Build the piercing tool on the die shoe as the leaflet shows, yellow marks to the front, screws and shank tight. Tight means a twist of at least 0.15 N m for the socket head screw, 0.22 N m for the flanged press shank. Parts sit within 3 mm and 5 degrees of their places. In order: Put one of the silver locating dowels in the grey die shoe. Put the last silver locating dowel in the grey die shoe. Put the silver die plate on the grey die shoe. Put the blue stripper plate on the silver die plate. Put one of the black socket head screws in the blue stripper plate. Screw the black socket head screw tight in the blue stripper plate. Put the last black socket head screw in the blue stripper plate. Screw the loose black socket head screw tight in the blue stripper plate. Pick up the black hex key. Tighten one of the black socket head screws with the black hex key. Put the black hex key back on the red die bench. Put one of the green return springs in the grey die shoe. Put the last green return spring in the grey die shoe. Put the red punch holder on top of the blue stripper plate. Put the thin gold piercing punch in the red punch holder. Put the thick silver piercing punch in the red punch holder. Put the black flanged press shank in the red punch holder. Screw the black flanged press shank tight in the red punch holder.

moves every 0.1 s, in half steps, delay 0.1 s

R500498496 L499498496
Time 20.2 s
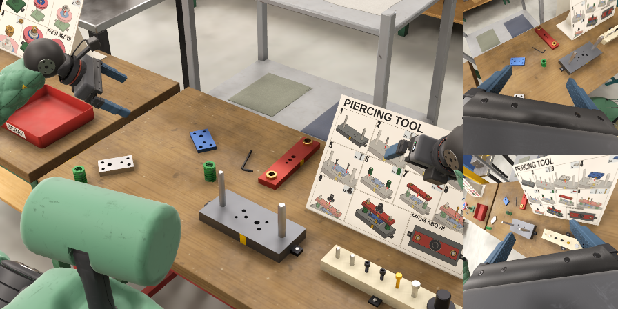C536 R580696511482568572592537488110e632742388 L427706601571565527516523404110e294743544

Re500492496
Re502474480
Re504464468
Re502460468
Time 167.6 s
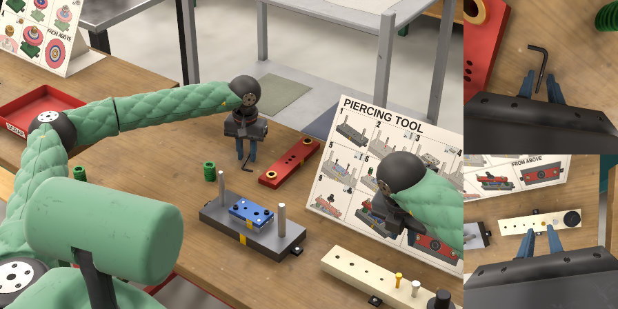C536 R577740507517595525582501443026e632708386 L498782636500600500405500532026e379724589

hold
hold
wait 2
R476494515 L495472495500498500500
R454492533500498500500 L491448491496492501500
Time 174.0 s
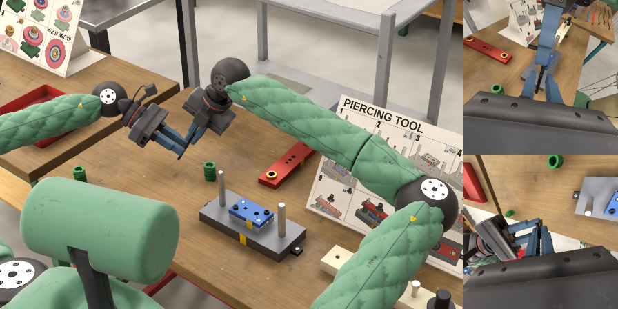C536 R465730587452586517578550462005e583710495 L461736586581550471466500406026e301726554

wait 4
R509498495
R519500490
R534498482500498498500
R548496472499490494500
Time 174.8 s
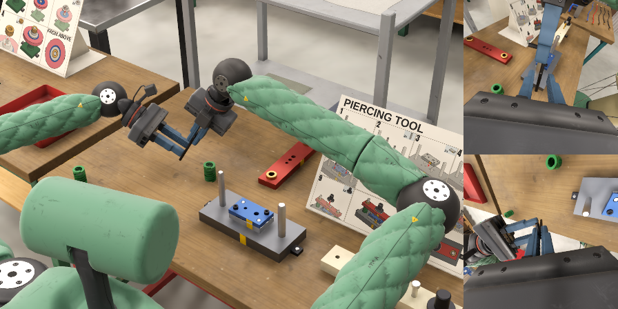C536 R466730586452586517578550462005e584710494 L461736587581550471466500406026e302726554

R567488460496476485500
R589480449493458473500
R602478438494446463500
R609482435497442459500
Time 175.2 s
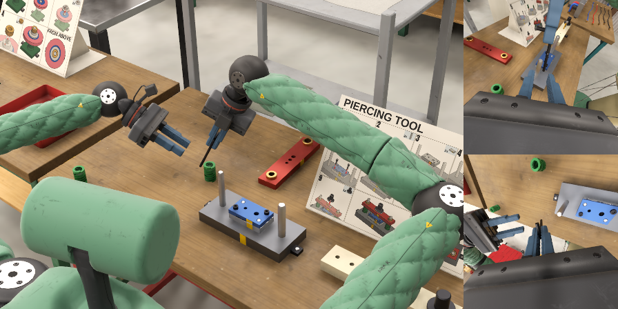C536 R480729579460591507588541475005e590708489 L461736586581550471466500406026e301726554

R607502437501440460500
R600532442505440460500
R578560453506448465500 L502498498
R548574472507462473500
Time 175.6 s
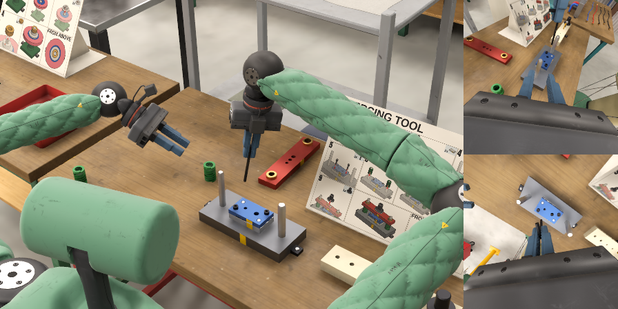C536 R502730566486599497598514515005e597702481 L461736586581550471466500406026e301726554

R522572487506476485500
R507558493503488492500
R502532496
R500512496
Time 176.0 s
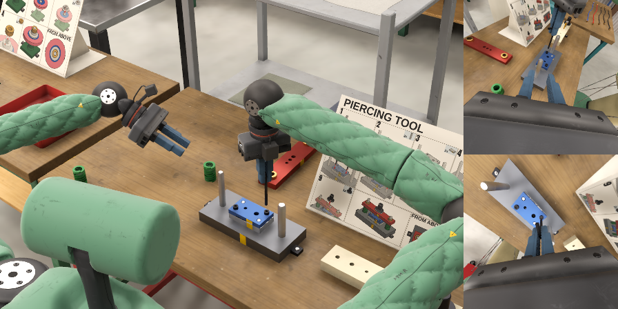C536 R508745563500600499594500534005e600706478 L461736587581550471466500406026e301726554

R500500496
hold
hold
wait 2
R500500496
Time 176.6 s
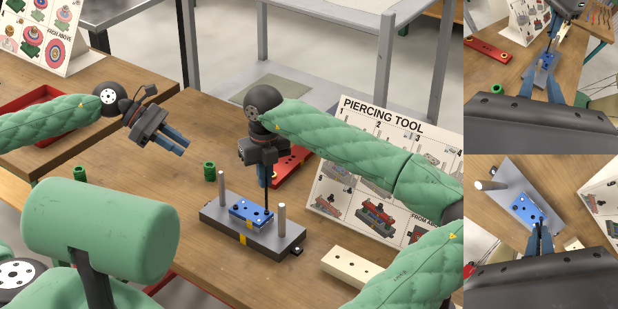C536 R508747563500600499594500534005e600707478 L461736587581550471466500406026e301726554

R500504496
R500506496
R500504498
R500504498
